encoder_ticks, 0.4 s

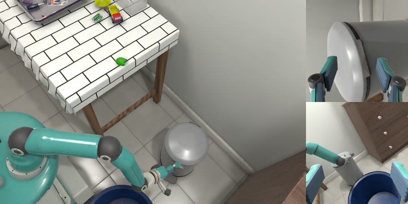R joints 12 26 120 86 65 55, 504 -78 731, 36 93 -7, 83 -36 -42, 96. L joints 38 64 84 50 -57 62, 495 648 385, 19 85 -49, -10 -48 -87, 60. Torso joints 189. Camera 578 347 1600, -32 34 -88, 66 75 5
2187,2340,3413,3021,2792,2672,96,2485,2776,3004,2611,1399,2751,60,189

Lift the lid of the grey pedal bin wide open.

2187,2341,3413,3022,2792,2672,96,2517,2825,2890,2610,1456,2707,60,189
